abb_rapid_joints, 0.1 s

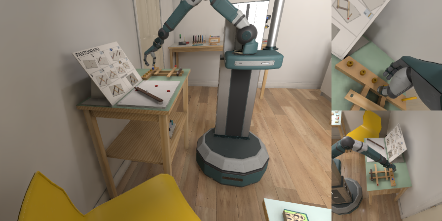R joints 97 38 95 9 0, -4 -634 882, -1 -1 -100, -12 -99 1, 31, tips 15 24 124, 21 70 125, 4 69 125. Torso joints 581. Base. Camera 1270 -175 1174, -86 -25 -46, -24 97 -7
MoveAbsJ [97.1,38.4,95.3,8.9,-0.5], vmax, fine, tool0;
g_MoveTo 31.2;
Set_thumb [15.1,23.6,124.3];
Set_index [21.1,70.1,125.3];
Set_middle [4.3,69.5,125.3];
Set_torso [580.8];
Set_base [0.0,0.0,0.0];

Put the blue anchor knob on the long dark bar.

MoveAbsJ [101.6,40.7,91.3,10.6,-0.5], vmax, fine, tool0;
g_MoveTo 31.4;
Set_thumb [15.3,24.0,124.3];
Set_index [21.1,70.2,125.2];
Set_middle [4.3,69.3,125.5];
Set_base [0.2,0.0,0.0];
